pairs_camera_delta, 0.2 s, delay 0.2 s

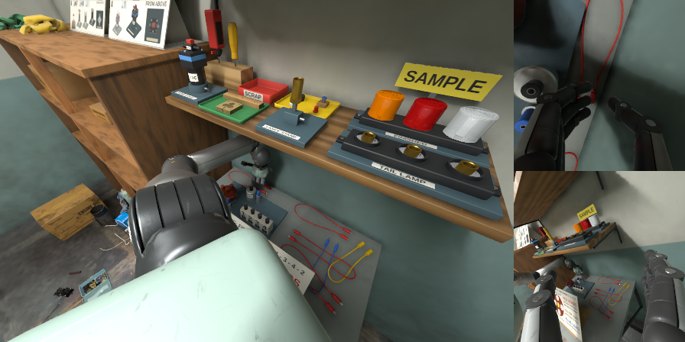R 418 245 84, 3 -63 78, 94 28 19, 126, tips 0 -75 145, 23 74 147, 0 74 147, -23 74 147. L 21 28 966, 1 38 93, 33 -87 35, 23, tips 0 22 145, 23 -19 147, 0 -19 147, -23 -20 147. Base. Head 61 43. Camera 792, 0 -73 -68

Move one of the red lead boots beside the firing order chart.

R: position x=+0 y=+0 z=+0 | L: position x=+18 y=+15 z=-1 rotation rx=-1.1 ry=-2.3 rz=-2.8 grip=+1 thumb thumb_x=+0 thumb_y=+0 thumb_z=+0 index index_x=+0 index_y=+0 index_z=+0 middle middle_x=+0 middle_y=+0 middle_z=+0 ring ring_x=+0 ring_y=+0 ring_z=+0 | base forward=+0 left=+0 turn_left=+0.0 | head pan=-0.1 tilt=+0.0
